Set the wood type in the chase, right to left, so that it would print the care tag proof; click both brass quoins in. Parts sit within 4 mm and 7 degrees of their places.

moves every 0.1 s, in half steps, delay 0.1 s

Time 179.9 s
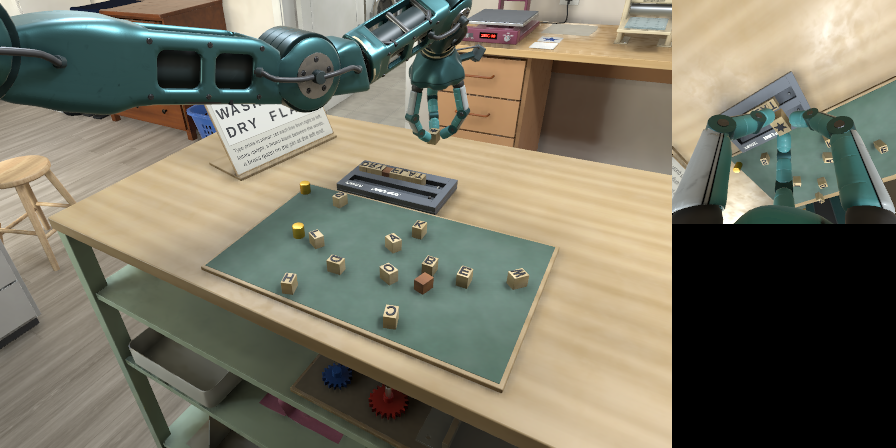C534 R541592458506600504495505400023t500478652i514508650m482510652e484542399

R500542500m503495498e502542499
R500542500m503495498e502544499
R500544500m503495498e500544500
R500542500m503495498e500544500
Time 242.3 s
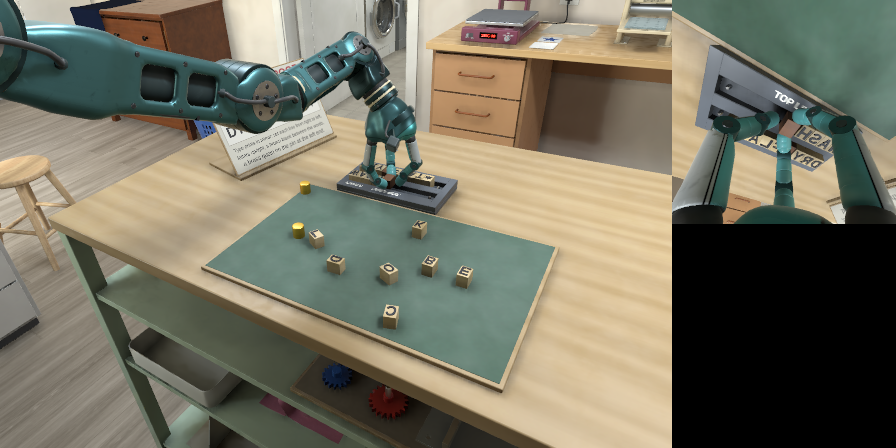C534 R521614458504600505416501554022t500484651i518510652m481511652e464554411

R493502504
R493500504
hold
R498500501
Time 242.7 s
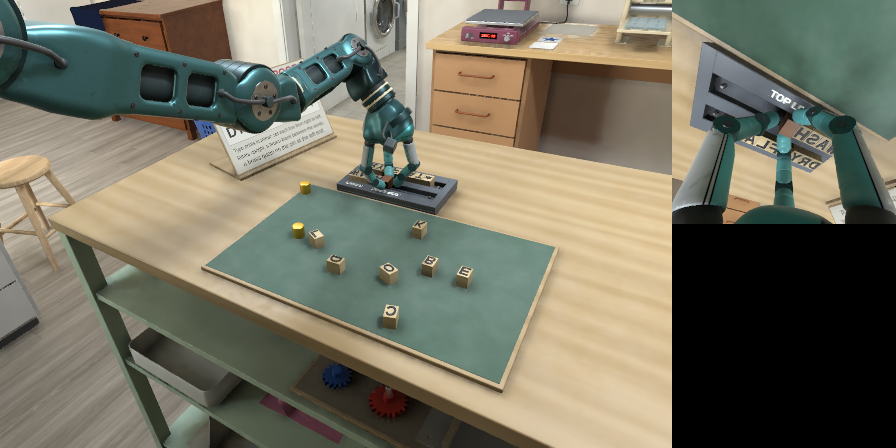C534 R520615459505600505416501554022t500484651i518510652m481511652e464554412

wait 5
Ri495497498m505497498
Rt500498501i497498499m503498499
Rt500494501i501500500m499500500
Rt500492501i503502500m498501500
Rt500494501m498501500
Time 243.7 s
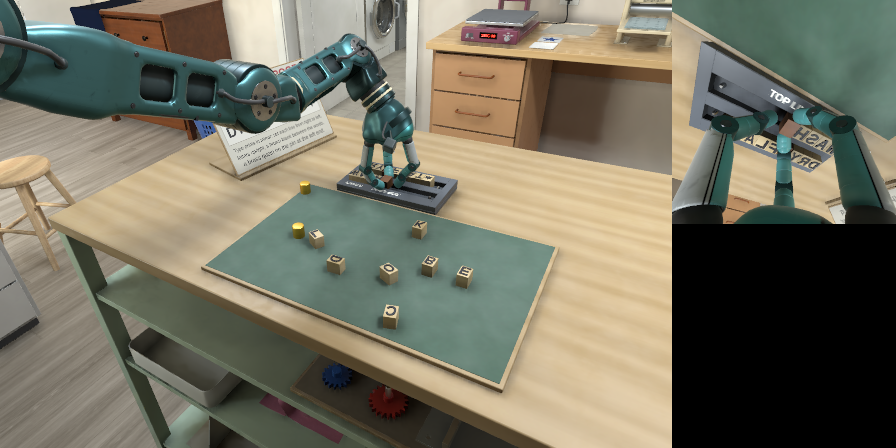C534 R520615459504600505416501554026t500480652i519511652m480511652e464554412

Ri502501500m498501500
Rt500498500
R500498500t500499500
R500496500t500497500i502501500m498501500
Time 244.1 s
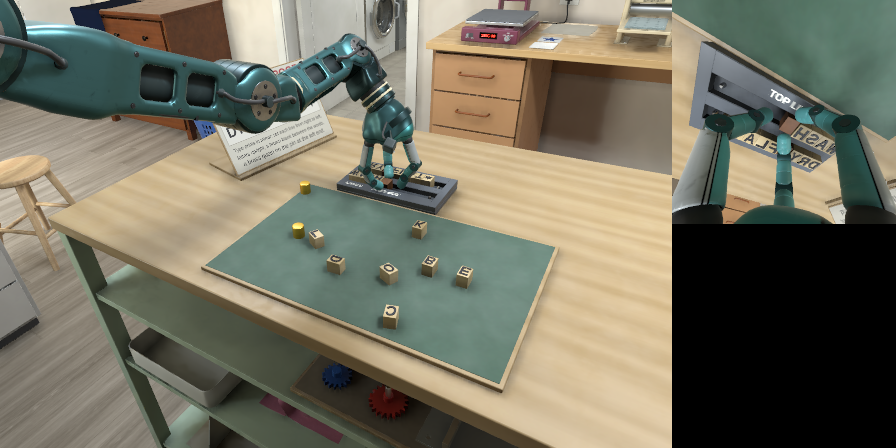C534 R520615459504600505416501554033t500476652i521512652m478512652e464554412

R500496500
hold
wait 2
R500496500
R500484500e499490498
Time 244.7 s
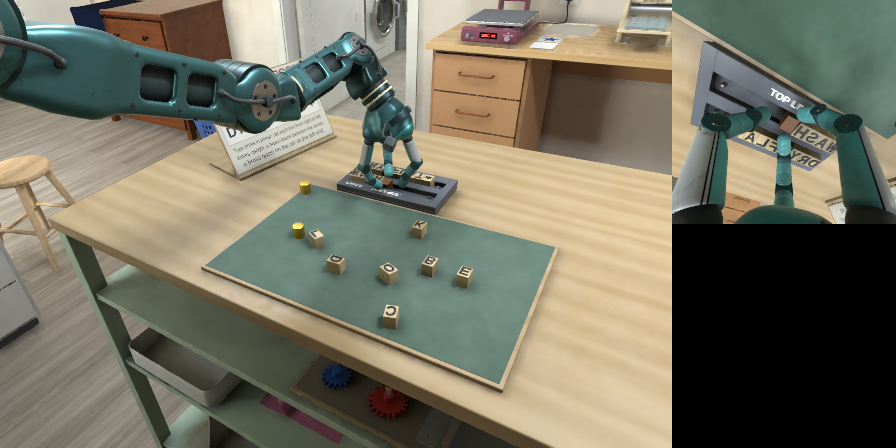C534 R520614459505600505416501554037t500473652i523513652m477513652e464554412

R500470500e499474498
R500458500e499464498
R499454498e499464498
R499458498e499464498
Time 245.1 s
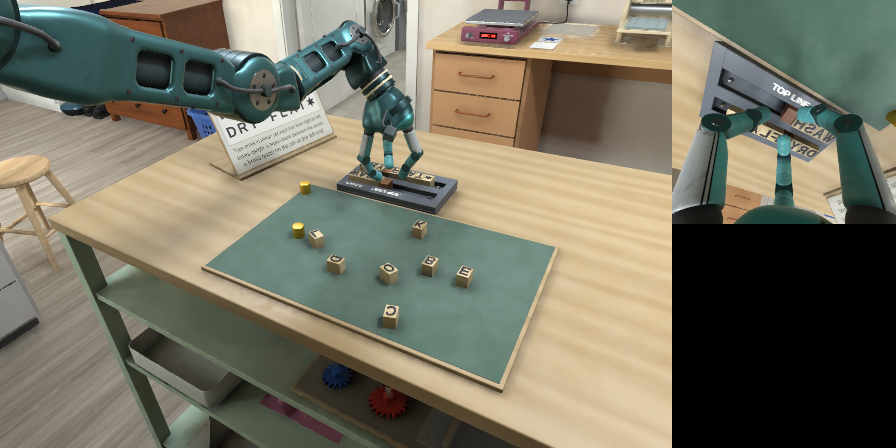C534 R520608459505600505416501554037t500473652i523513652m477513652e464549412

R500462500e499462498
R500462500e500462500
R500464500e500462500
R500464500e500462500
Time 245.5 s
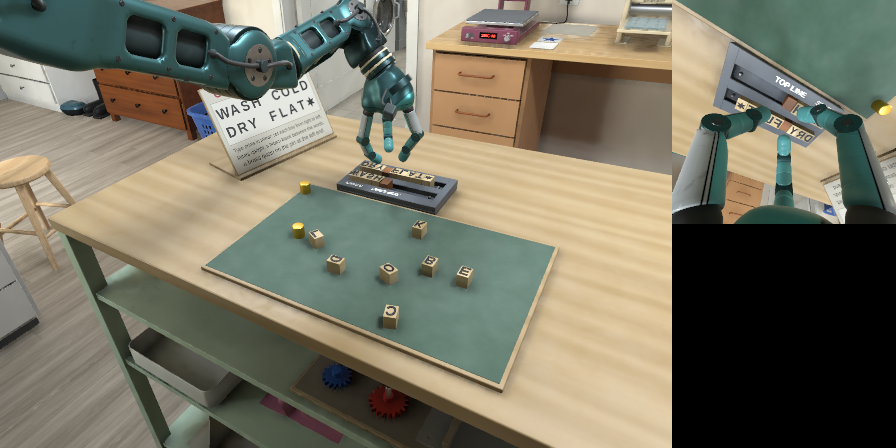C534 R520599459505600505416501554037t500473652i523513652m477513652e463541412

R500462500e500462500
R500462500e500462500
R500464500e499462498
R500464500e499462498
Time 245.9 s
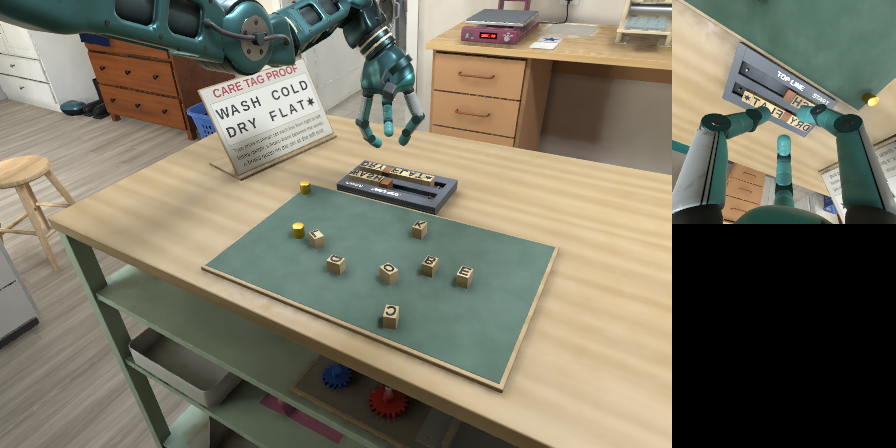C534 R520591459505600505416501554037t500473652i523513652m477513652e464533412

R500466500e499462498
R500474500e500462500
Re500474500
R500496500
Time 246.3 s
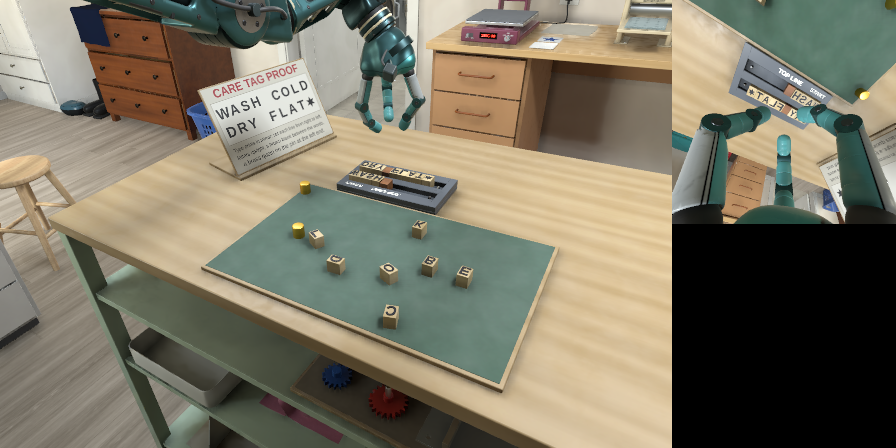C534 R520584459505600505416501554037t500473652i523513652m477513652e464525412

hold
hold
hold
R496502483498504501500i501500500
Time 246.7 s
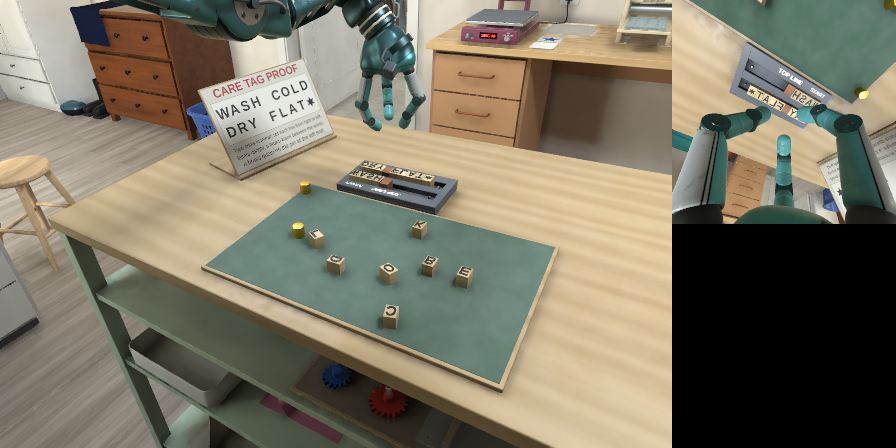C534 R520584459504600505416501554037t500473652i523513652m477513652e464524412

R493508464497508502500
R496520434495516503500
R499530410494522506500
R498536390494526506500
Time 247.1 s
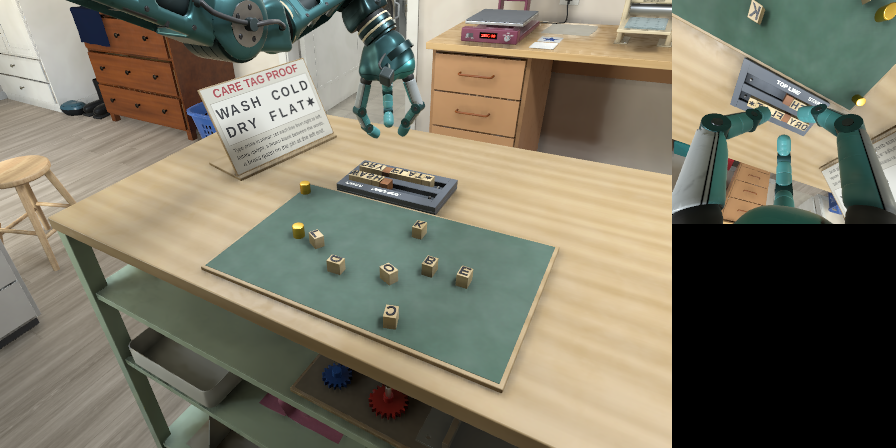C534 R519586451504600502420501559037t500473652i523514652m477513652e463531407

R494536383494528506500
R490538378494528506500
R489536379496528505500
R488536377498528504500
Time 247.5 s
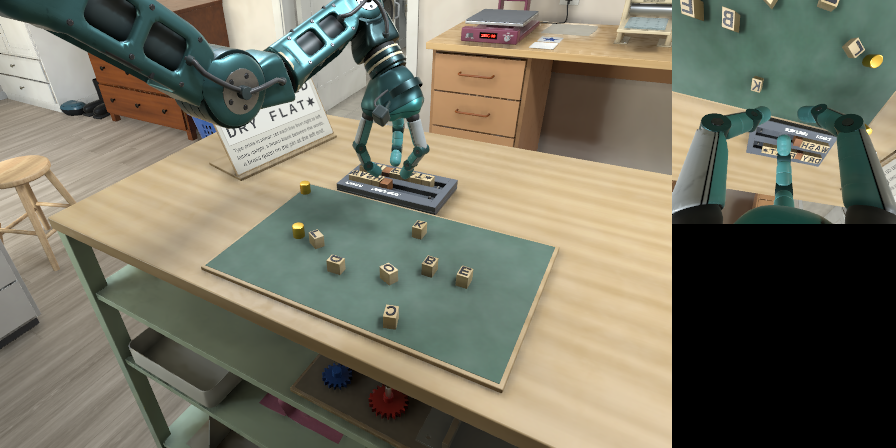C534 R517594426499600499433500574037t500473652i524514652m477513652e461546393

R487536376499528503500
R485538374500528500500
R484538375501530497500
R479534378501530497500
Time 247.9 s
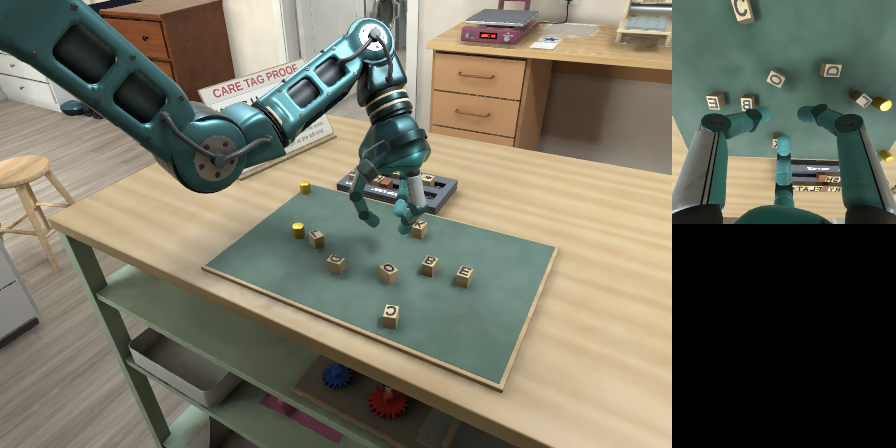C534 R514602399498600500450499587037t500473652i524514652m477513652e455558376

R475530388499528498500
R480524410499526498500
R488518437499522498500
R497512462499516498500
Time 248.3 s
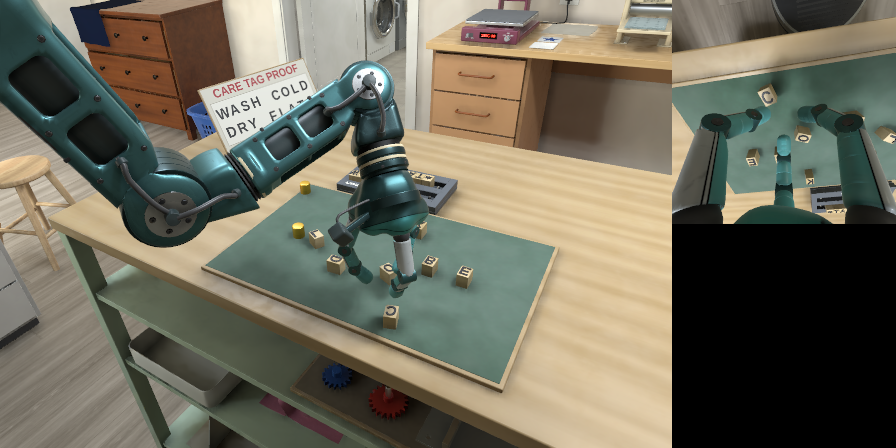C534 R510608375500600501470499595037t500473652i524514652m477513652e447565363

R501508480499510498500
R502506492
R499504498498502501500
hold
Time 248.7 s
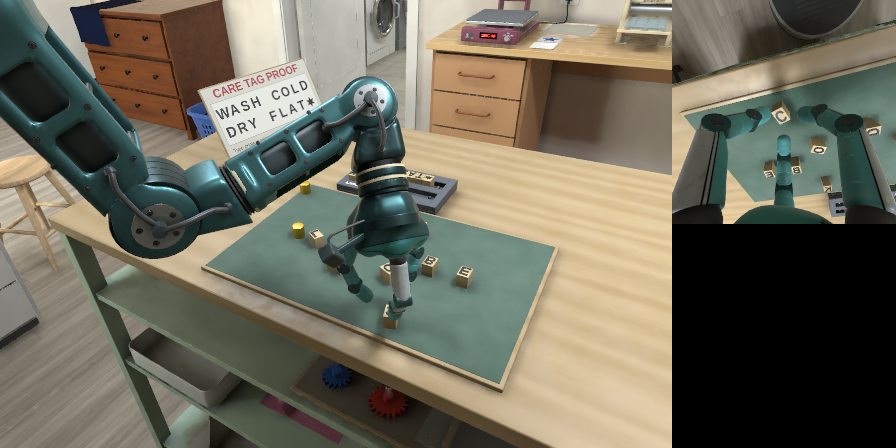C534 R510610369501600501478499598037t500473652i524514652m477513652e446566361

hold
hold
R500510500500498500500
R498518501
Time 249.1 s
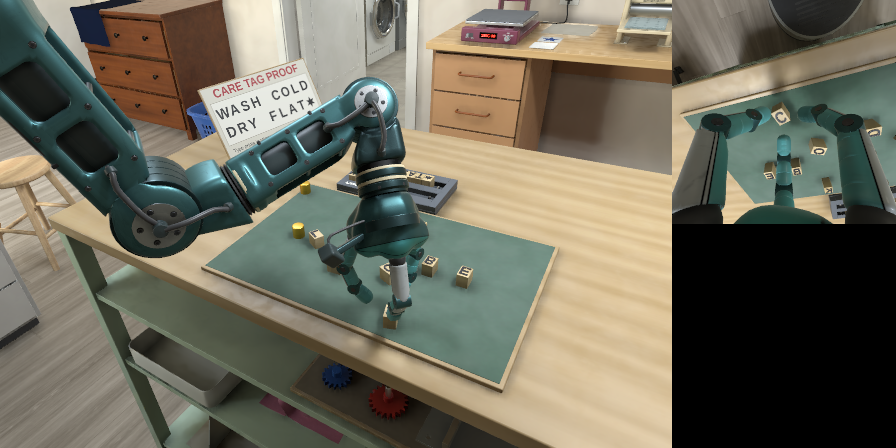C534 R509611369500600500479500598037t500473652i524514652m477513652e446566361

R498522501500498500500
R500520500
R500518500
R500512500t500502500i498499500m502499500
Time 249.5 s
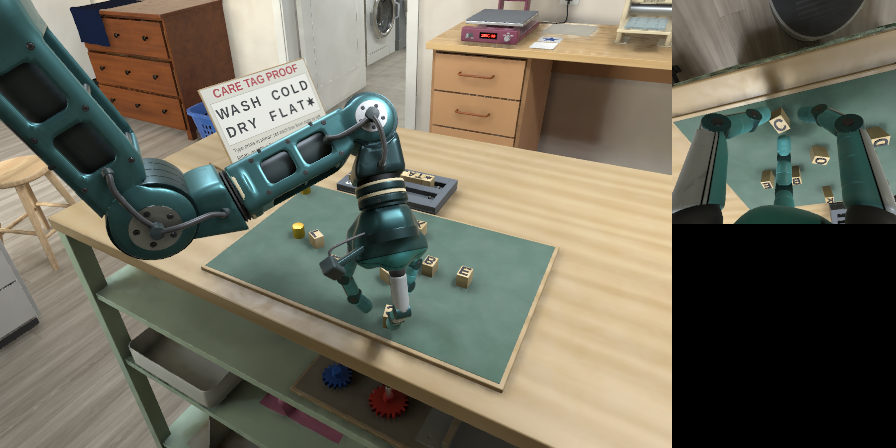C534 R509615369500600500477500597037t500473652i524514652m477513652e445566361

R500506500t500508500i493496500m507496500
Rt500504500i498499500m502499500
Rt500504499i495497498m506497498
Rt500503499i495497498m506497498
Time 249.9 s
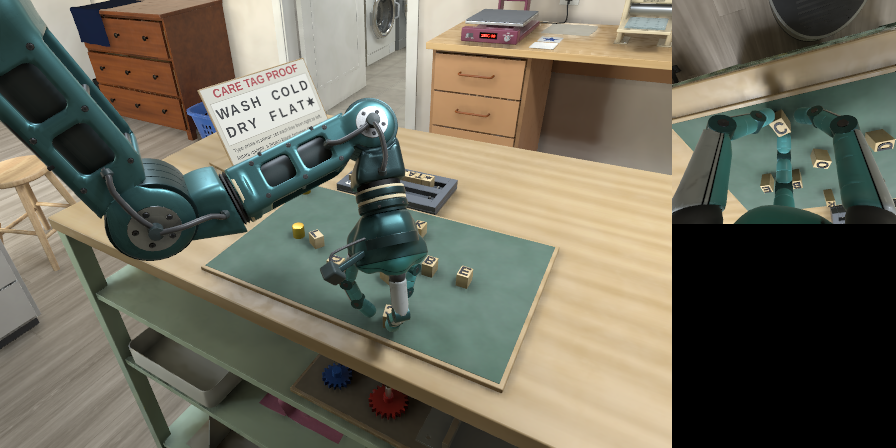C534 R509617369500600500477500597029t500478652i520511652m480512652e445567361

Rt500504499
R500498500
R500490500t500505498i498499499
R500480500t500504498i499499500
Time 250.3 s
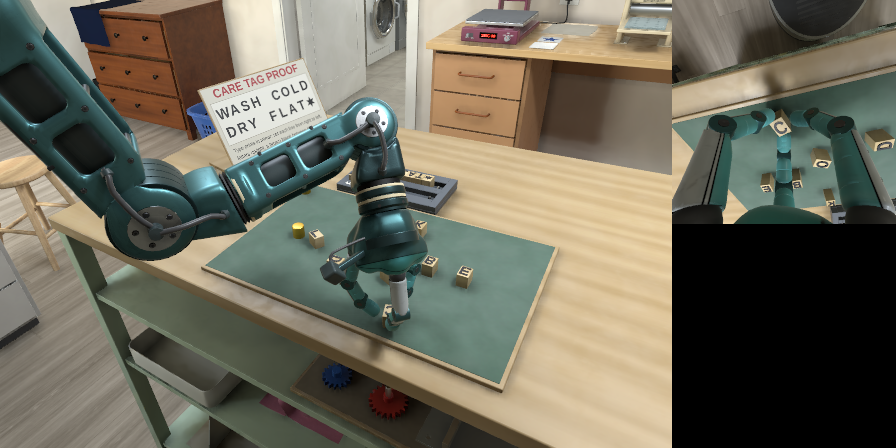C534 R509616369500600500477500597023t500479652i515509650m482511652e445567361

R500470500m505497498
R499464503
R495468508504498495500
R496476517509498487500
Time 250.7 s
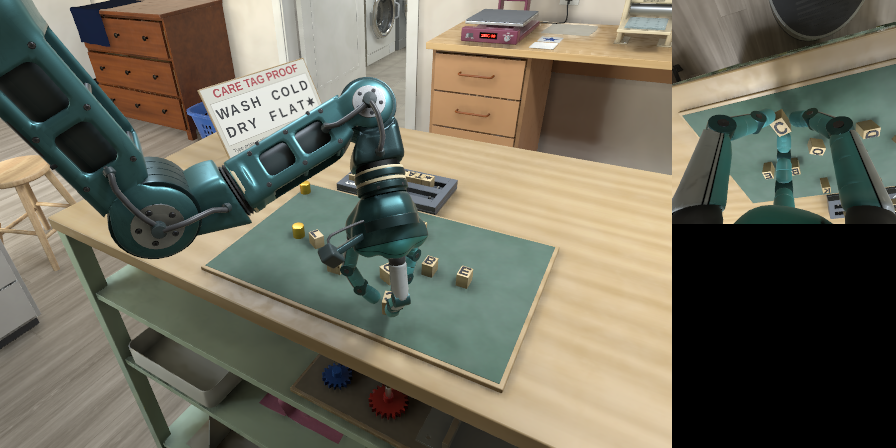C534 R509610370501600501477500597023t500479652i514508650m482511652e445566361

R506482539521512477500
R517484560533530467500
R519488571544544465500
R518490576550552470500
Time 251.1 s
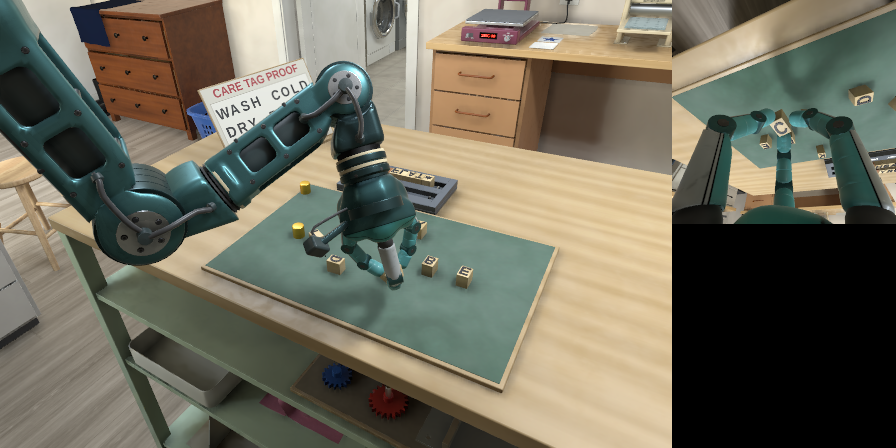C534 R512606380522596517490485598022t500479652i514508650m482511652e441568360

R514490577554560477500
R511486576556566483500
R510484575557570492500
R511484576558574501500
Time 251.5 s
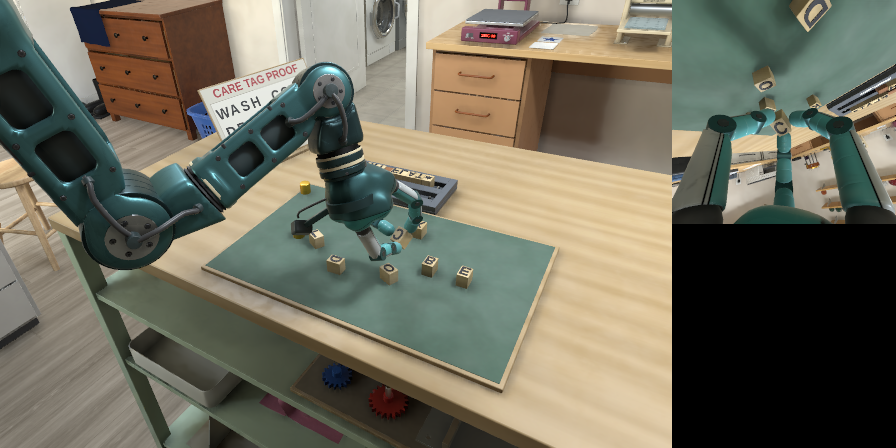C534 R515603397550579535527447581022t500479652i514508650m482511652e437569360

R513482575554578510500
R514480577551580517500
R515480576547580525500
R515480576542582532500
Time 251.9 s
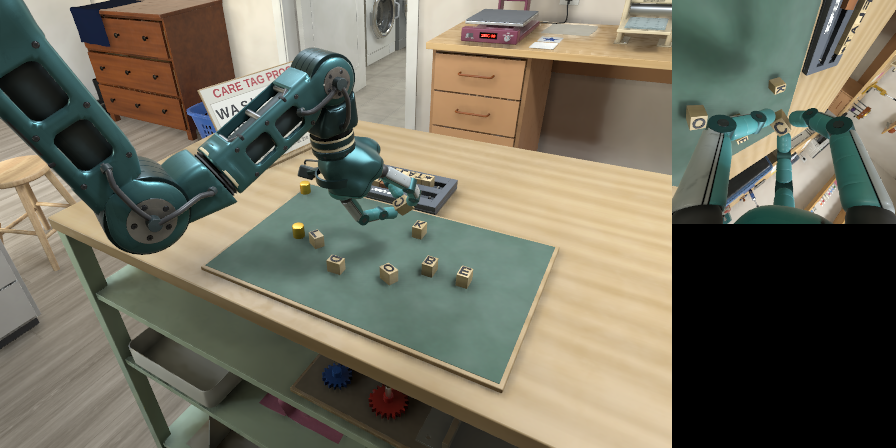C534 R518598414564570530565429527022t500479652i514508650m482511652e441567364

R514478577538584537500
R514476577534586542500
R513476575531588544500
R512476573528590547500
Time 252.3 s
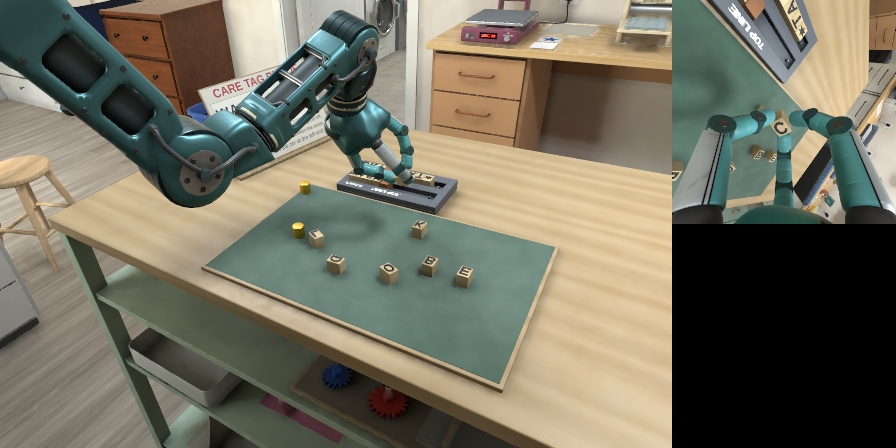C534 R521594430556582511579452462022t500479652i514508650m482511652e452560376

R511478569527592549500
R508476568525592550500
R506476565522590550500
R506478561519584547500
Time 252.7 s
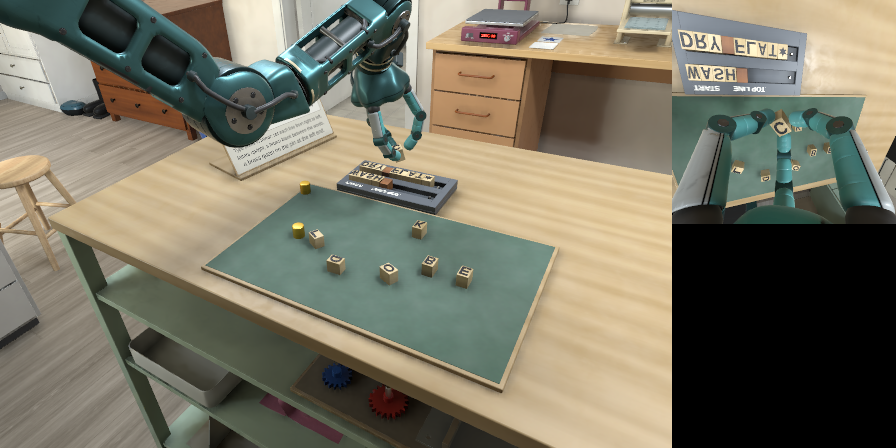C534 R522590445525597499544487411022t500479652i514508650m482511652e464547387

R508482550514570536500
R513486539508552523500
R513494527503532512500
R509498518499516503500
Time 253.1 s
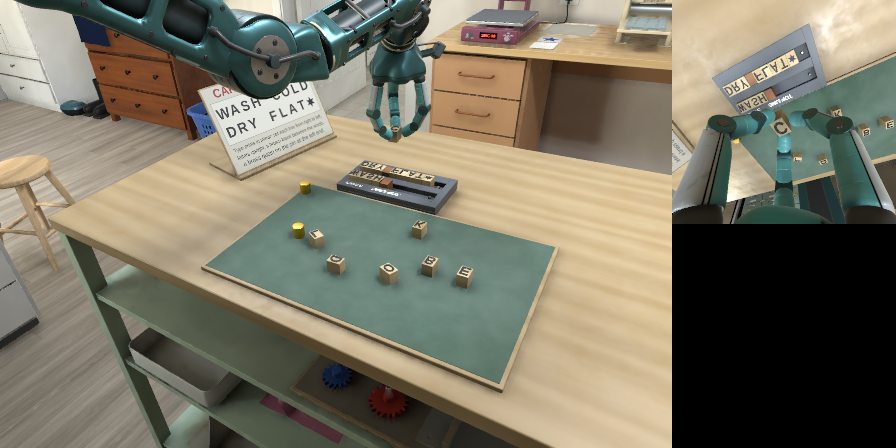C534 R523586455500600501500501400022t500479652i514508650m482511652e472536394

R505500508499506498500
R504500502499502498500
R502500499
hold
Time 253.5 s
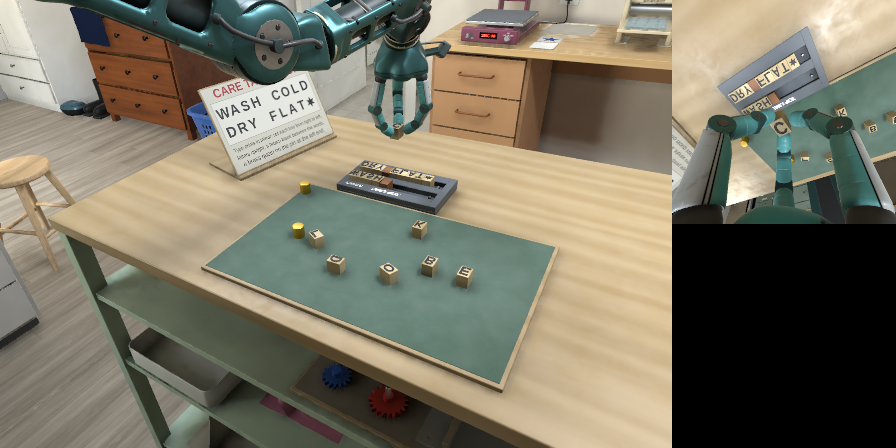C534 R524587457500600500495500400022t500479652i514508650m482511652e473532396

hold
R500508500e500510500
R500524500e500524500
R500538500e500538500
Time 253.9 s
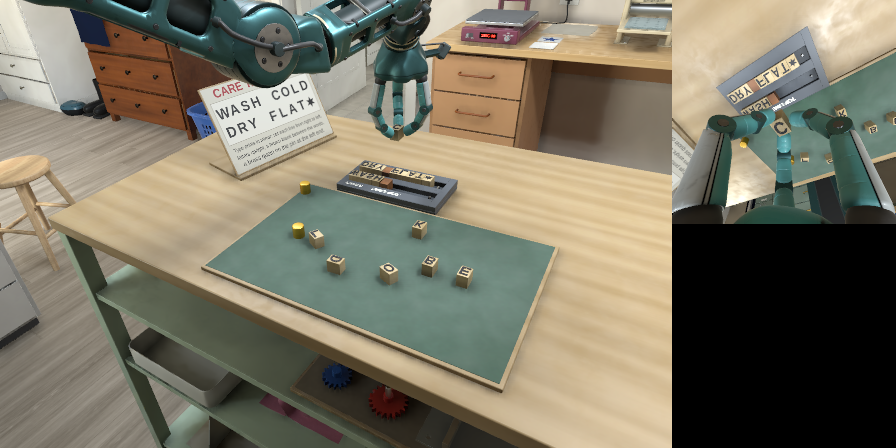C534 R524588456500600500495500400022t500479652i514508650m482511652e473533396

R500548500e500544500
R500554500e499544498
R500550500e500542500
R500542500e500542500
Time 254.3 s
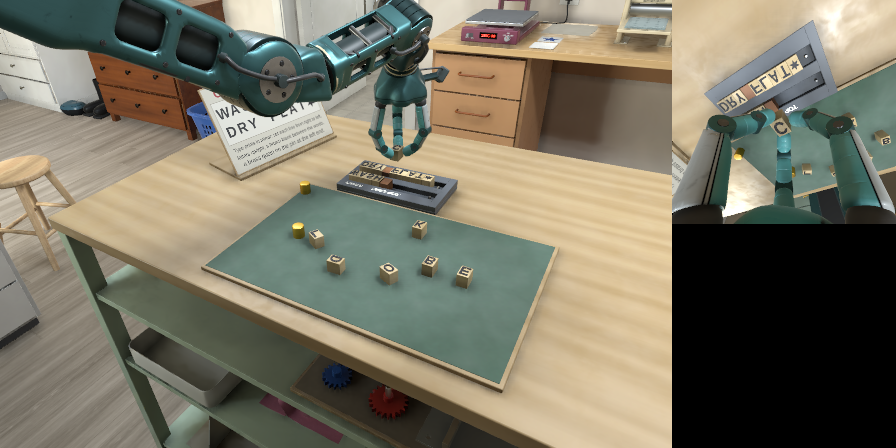C534 R524599456500600500496500400022t500479652i514508650m482511652e473542396

R500538500e500542500
R500538500e500542500
R500538500t500503499m505496498e500542500
R500528500e500540500
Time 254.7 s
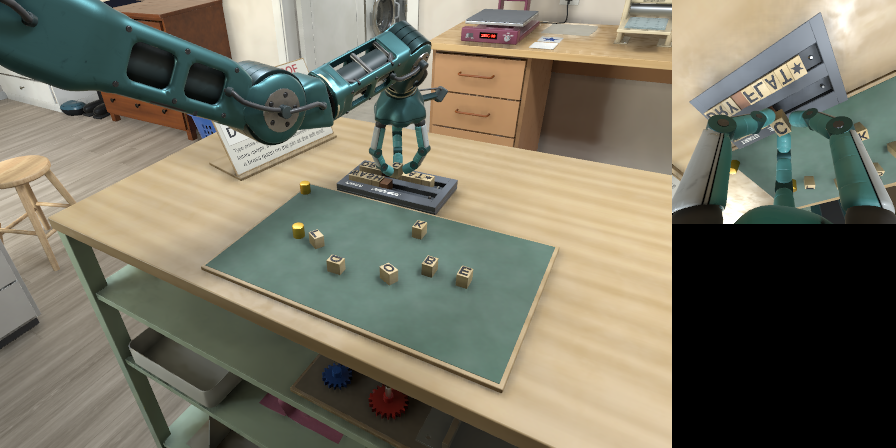C534 R524608456500600500496500400022t500479652i514508650m482511652e473551396

hold
hold
Rm504496498
Rm504496498
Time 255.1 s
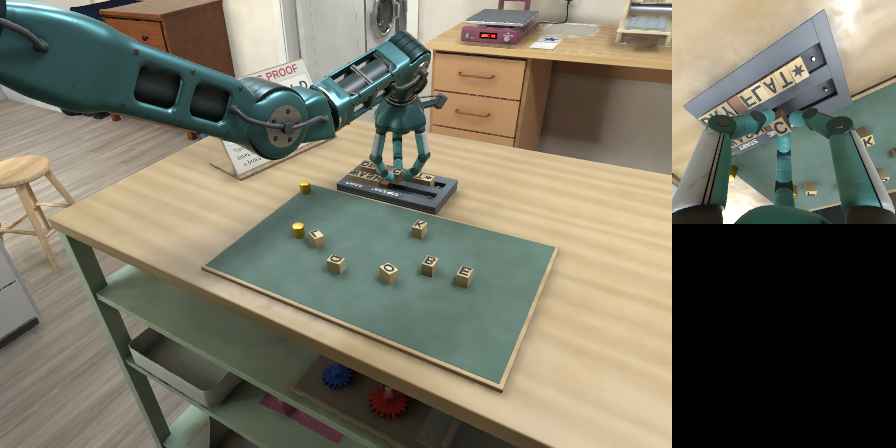C534 R524610456500600500495500400022t500479652i514508650m482510652e473556396

Rm504496498
Rm504496498
R502502499500502500500m504496498
R503504498500504500500m504496498
R503508498m504496498
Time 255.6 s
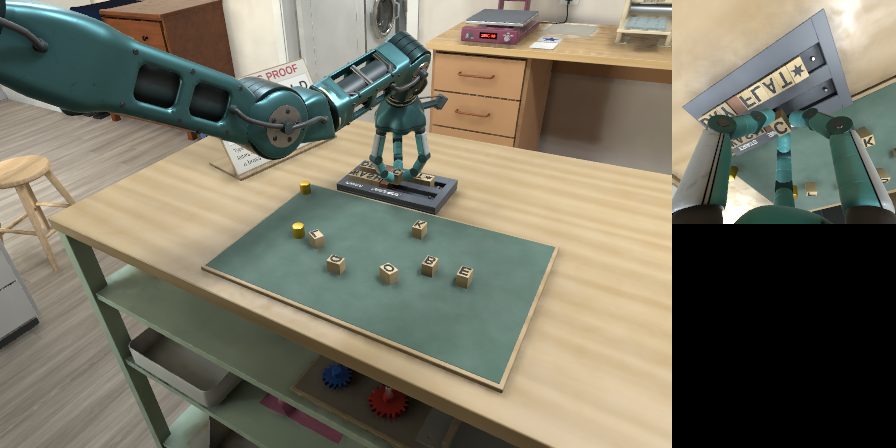C534 R524610456500600500494500400022t500479652i514508650m482510652e473556396

R502510499m504496498
R500510500m504496498
R500510500m504496498
R500512500m504495498
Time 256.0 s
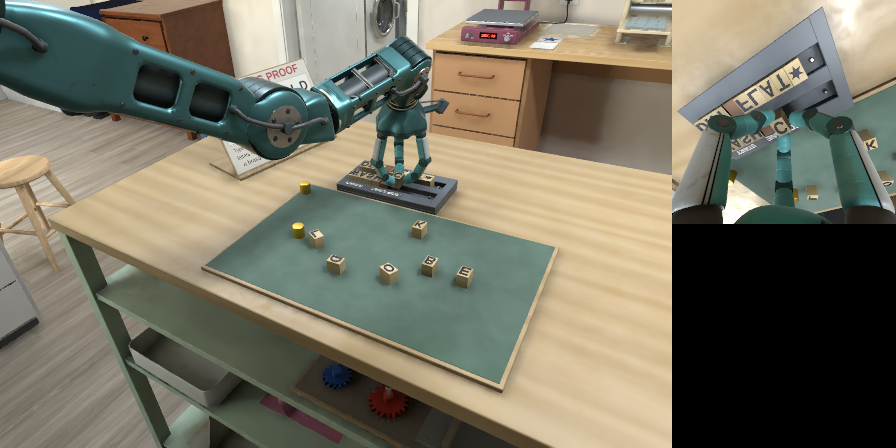C534 R524612456500600500494500400022t500479652i514508650m482510652e473556396

R500512500m504495498
R500510500m504495498
R500510500m504495498
R497508502m504495498
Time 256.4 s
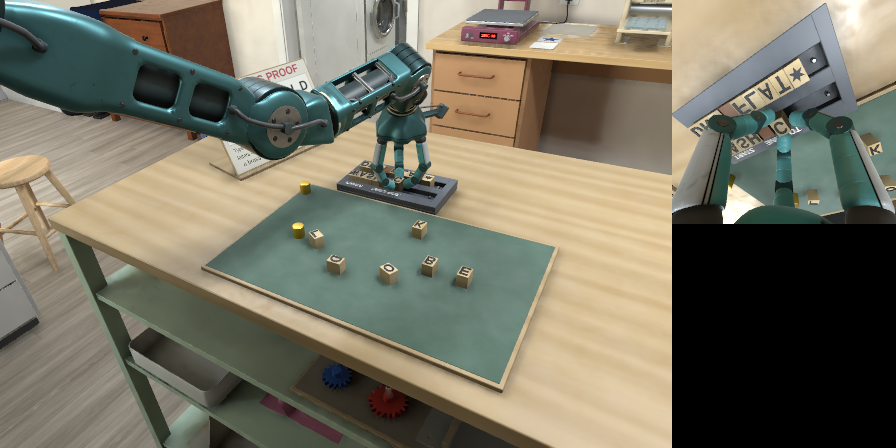C534 R524615456500600500494500400022t500479652i514508650m482510652e473556396

R492504505m504495498
Rm504495498
Rm504495498
R498500501m504495498
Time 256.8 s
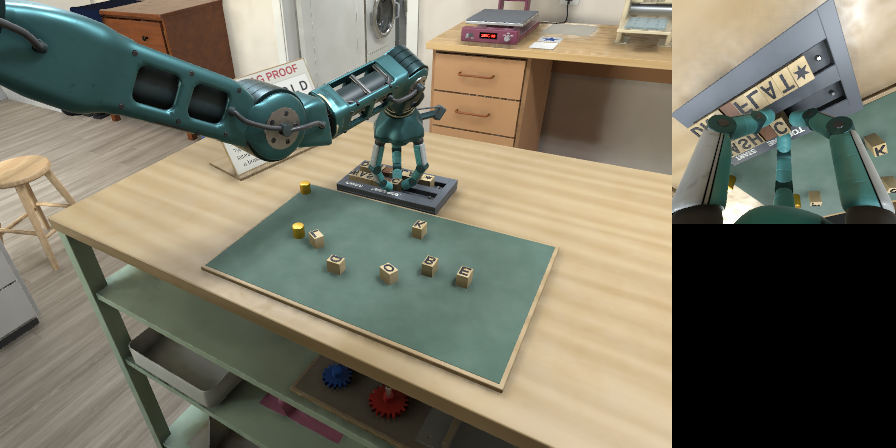C534 R523615457500600500494500400022t500479652i514508650m482510652e472557396

Rm504495498
Rm504495498
Rt500502500m502498499
Rt500499500m499500500
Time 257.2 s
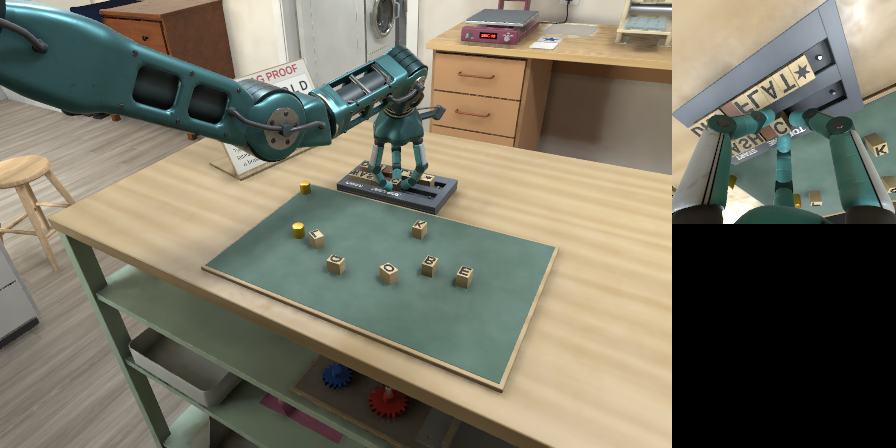C534 R523615457500600500494500400022t500479652i514508650m482510652e472557396

Ri501501500
Rt500498500i502501500m499501500
hold
Rt500500499i501500500
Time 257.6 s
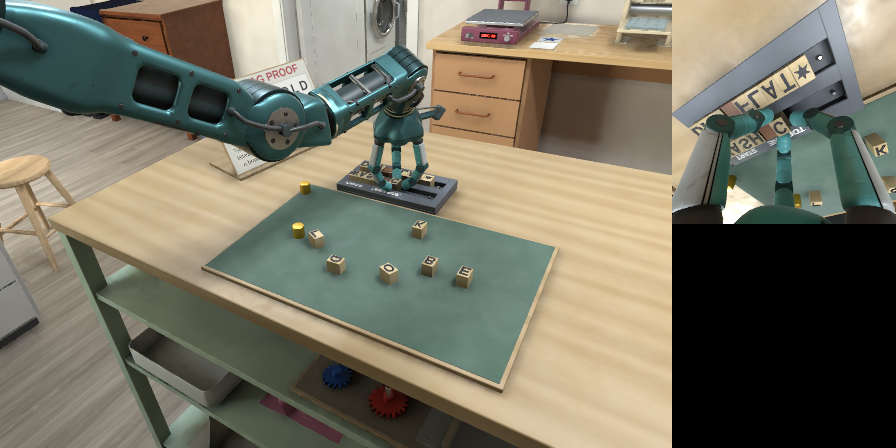C534 R523615457500600500494500400026t500477652i515509650m481511652e472557396

Rt500499500i501501500m499501500
R500498500
R500496500t500497500i503502500m496502500
Rt500498500i504503501
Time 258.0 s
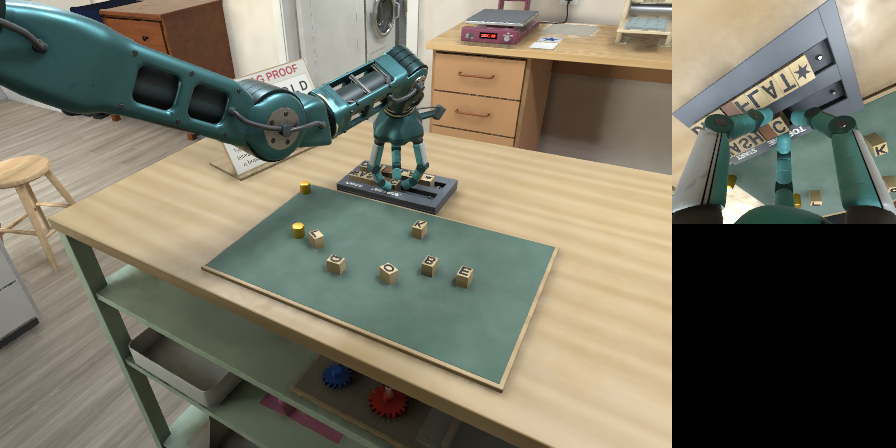C534 R523615457500600500494500400028t500476652i516509650m479512652e472557396

Ri505503501m498501500
Ri504502501
R500496500t500499500i503502501
R500490500i502501501
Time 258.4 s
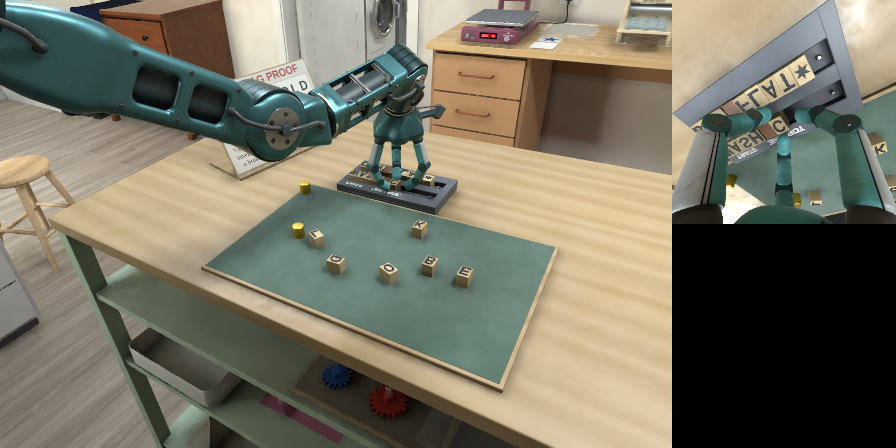C534 R523615457500600500494500400035t500474652i521512651m477513652e472557396

R500484500
R500476500i501501500m499500500
R496474493501494497500i501501500
R490482485503484493500
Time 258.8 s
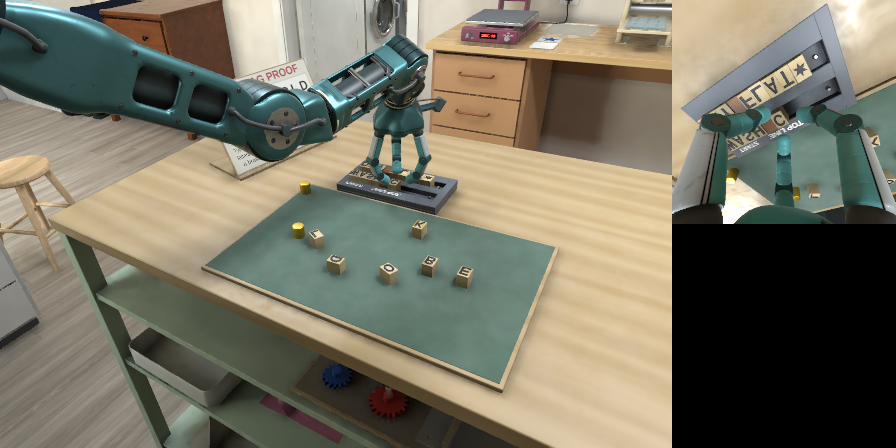C534 R523611457500600500494500400037t500473652i523513652m477513652e472557396

R489490476501462483500
R494492468494440466500
R497494462488424451500
R495496458485414443500
